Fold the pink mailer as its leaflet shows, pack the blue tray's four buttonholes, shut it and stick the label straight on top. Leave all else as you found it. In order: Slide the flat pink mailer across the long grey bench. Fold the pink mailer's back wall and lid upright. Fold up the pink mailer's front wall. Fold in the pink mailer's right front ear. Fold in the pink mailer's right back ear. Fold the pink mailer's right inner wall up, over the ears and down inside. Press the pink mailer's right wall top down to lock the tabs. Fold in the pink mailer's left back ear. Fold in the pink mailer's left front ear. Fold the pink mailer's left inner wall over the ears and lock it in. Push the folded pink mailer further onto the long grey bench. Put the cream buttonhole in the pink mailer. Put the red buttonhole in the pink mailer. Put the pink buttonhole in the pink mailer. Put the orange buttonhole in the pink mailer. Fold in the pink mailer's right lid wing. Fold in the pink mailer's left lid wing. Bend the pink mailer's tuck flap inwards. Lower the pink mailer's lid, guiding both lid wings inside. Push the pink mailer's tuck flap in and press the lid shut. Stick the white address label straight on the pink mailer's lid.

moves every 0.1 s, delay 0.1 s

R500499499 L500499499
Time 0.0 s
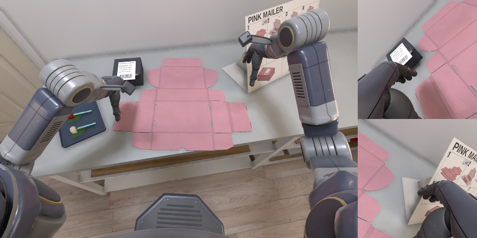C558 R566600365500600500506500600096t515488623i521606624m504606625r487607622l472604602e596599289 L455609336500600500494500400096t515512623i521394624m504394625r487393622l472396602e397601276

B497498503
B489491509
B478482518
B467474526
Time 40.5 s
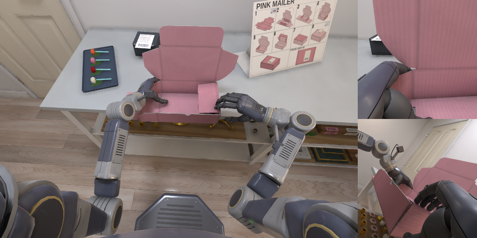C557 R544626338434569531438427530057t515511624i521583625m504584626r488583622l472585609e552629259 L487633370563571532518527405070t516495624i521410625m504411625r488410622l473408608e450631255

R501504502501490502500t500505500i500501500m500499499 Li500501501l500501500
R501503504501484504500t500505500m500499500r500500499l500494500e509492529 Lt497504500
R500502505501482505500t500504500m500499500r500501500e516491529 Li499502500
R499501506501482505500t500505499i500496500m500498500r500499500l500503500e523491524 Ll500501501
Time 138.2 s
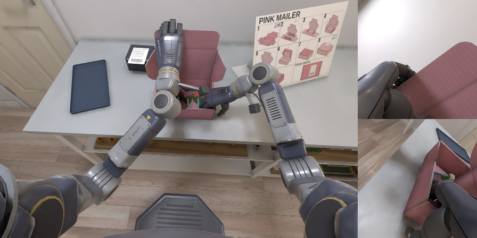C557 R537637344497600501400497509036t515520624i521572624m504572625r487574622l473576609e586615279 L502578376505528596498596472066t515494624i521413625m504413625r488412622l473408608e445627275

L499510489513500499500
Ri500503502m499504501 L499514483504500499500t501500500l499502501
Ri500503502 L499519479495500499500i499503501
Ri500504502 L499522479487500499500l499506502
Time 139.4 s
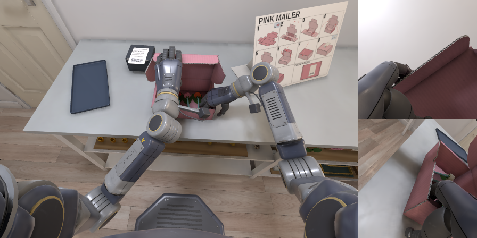C557 R537637345497600501400497509038t515520624i521572625m504574625r487574622l473576609e586615279 L501592361505554584497584446070t515493624i521408625m504408625r487409621l471413610e446630262

Ri501506502m500500501 L500517508m500509500r500505501l501498500
Li500515501m500511500r500506501
R500512500i502506501 Li500516501m500513500l500497499
Ri502507501 Li500517500m500514500r500506500
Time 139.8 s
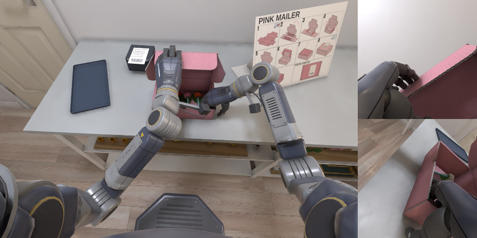C557 R537636345497600501401497509038t515520624i521572626m504574626r487574622l473576609e586615279 L501593362505557582497582443072t515493624i521408625m504405625r487410622l473412610e446630265

R500509500t500496500i502511500m500503500r500504500l500503500 L500513504i500517500m500515500
R500496500t500488500i502521499m500513500r500512500l500512500 L499504498495500501500i500517500m500516500l499497499
R500480500499499497500t500487500i502525499m500516500r500513500l500512500 L496495492495502501500i500516500m500516500
R499460500i500512499m500512499 L490492489492506501500i500514500m500514499r500500499e495498502
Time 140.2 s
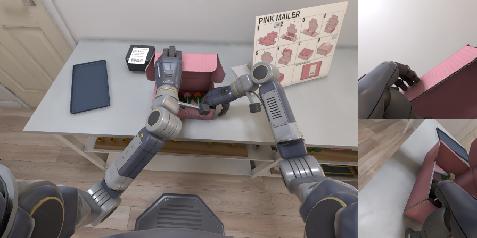C557 R537636344498600500400498509050t515516624i522582626m504579626r487579622l473581610e586615279 L501592360505558582496582442067t515493624i521413625m504410625r487415622l474414610e446630264

R500450498i498498500m500503499l500502499 L484491488489510502500i500509500r500497500
R503452491501505502500i498492500m500498499 L481491486488512502500i500505499m500504499
R507459484501510504500m500498500 L482491485488513502500i500502499m500499500
R511470478501513506500i500497500 L483491486489513503500i500499500m500496501r500499500
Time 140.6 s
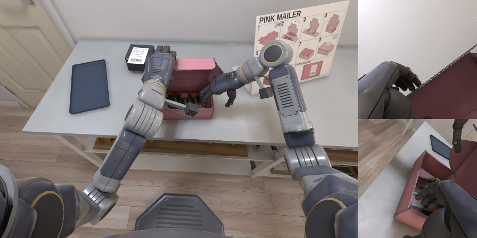C558 R538617342498600501401498511068t515507624i521590625m504589625r487587622l473587610e589609284 L496588354513568572486574434056t515493624i521423626m504423624r487413622l473413610e444629264

R512480477501515508500 L483491489489513503500i500497500m500492501
R512483484502516508500m500499500l499504499 L481494493490514504500i500496500m500492500
R510482494503516508500e503508484 L480497497491514504500i500496500m500494500
R508481507504516508500 L478500503491514504500i500497500
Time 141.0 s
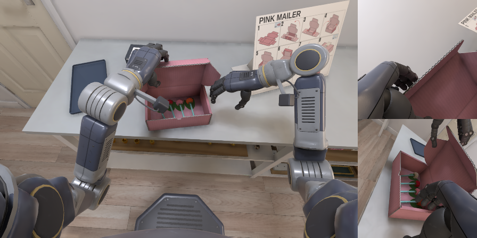C558 R543606334488599505406487533066t515507624i521587625m504588625r487587622l473587610e590614276 L488585350522579557469561428061t515493624i521418625m504416625r487412622l473413610e437626272

R507479517504516508500 L478502507492515504500i500497500
R507478522505516508500 L477503509493515504500
R506478524505516508500 L477503509493515504500
R506479525506516508500 L477503512494515503500
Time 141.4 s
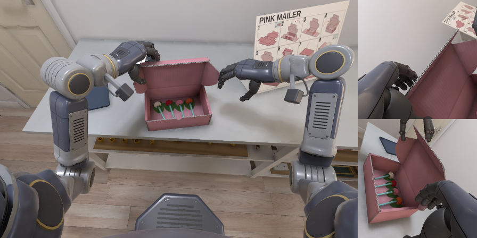C558 R546597341478596516420473553066t515507624i521587625m504587625r487587622l473590609e591614275 L479586352528586542449550430066t515493624i521412625m504413625r487412622l473413610e427621279

R505480527506514509500 L478502516495515501500i499501500
R501483530507511512500 L487499524499511495500t499500500
R498487533509508514500 L497496532504505489500
R496491534510505515500 L504495533507501486500
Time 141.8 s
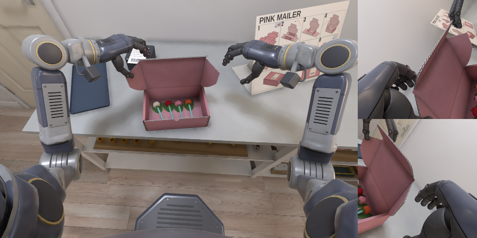C558 R547588354469591529437458565066t515507624i521587625m504587625r487587622l473590609e590613278 L471587359535589530436546439066t516493624i521413625m504413625r487412622l473413610e421615285

R495494532509503515500 L507495529507499486500
R495495527508502513500 L507496523506499489500
R496496520507501509500 L506497517505499492500
R498498510504501505500 L503498508503499495500
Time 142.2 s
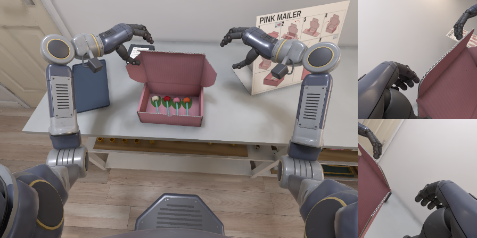C558 R545585369453578542452438562066t515507624i521587625m504587625r487587622l473590609e585616278 L474585373551577537446563445066t515494624i520413625m504413625r487412622l473413610e425615287

L501499501501499498500
hold
hold
hold
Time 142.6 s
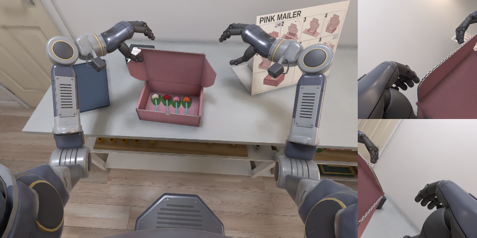C558 R544584371450574545455433560066t515507624i521587625m504587625r487587622l473590609e583616278 L475584375554574540449567445066t515494624i520413625m504413625r487412622l473413610e426616287

hold
hold
R500499498 L500499498
hold
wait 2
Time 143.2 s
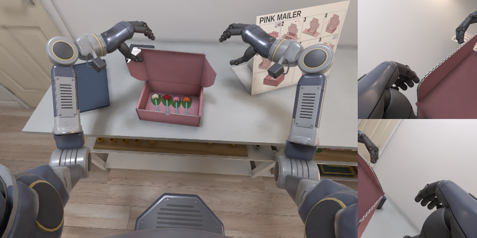C558 R544584371450574545455433560066t515507624i521587625m504587625r487587622l473590609e583616278 L475584375554574540449567445066t515494624i520413625m504413625r487412622l473413610e426616286

R500500496499503504500t500509500i500491500m500492500r500492500l500493500 L502496494
R499501492497507508500t500513500i500487500m500488500r500488500l500489500 L504493489
R499502489496510511500t500512500i500487500m500488500r500488500l500489500 L505492485
R498503489496511512500t500510500i500488500m500488500r500488500l500489500 L506492485500499500500e498501496
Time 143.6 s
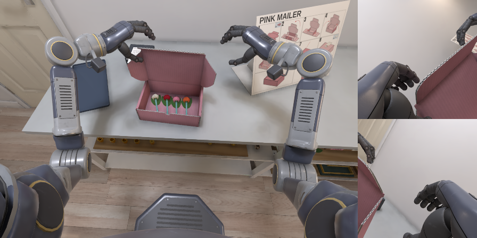C558 R544584370448572546462432563051t515514624i521579625m504580625r487580622l473582610e582619275 L476583373554574540449567445066t515494624i520413625m504413625r487412622l473413610e426616286

R498504488495512513500t500509500i500496500m500490500r500495500l500490500 L506493487500496501500
R498503488495512513500t500504500i500496500m500495500r500494500l500496500 L506495490500493501500
R498503488495512513500t500503500i500497500m500497500l500497500 L506497492501492501500
R498503488495511513500i500499500m500499500 L506498494501491501500
